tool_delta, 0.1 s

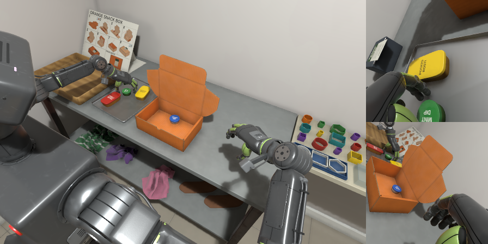R 201 527 425, -13 94 32, -31 -35 88, 60, tips 15 9 125, 21 84 125, 4 84 125, -13 85 121, -27 87 110. L -276 700 929, -4 98 17, -96 0 -27, 70, tips 15 -4 124, 24 -89 125, 6 -89 125, -10 -40 66, -21 -39 60. Base. Camera 1564, 4 70 71, 100 -6 0

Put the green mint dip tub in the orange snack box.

R500500500500500500501t500500500i500500500m500500500r500500500l500500500 L500500500500500500480t500487500i500512500m500512500r500500500l501500501 B500500500
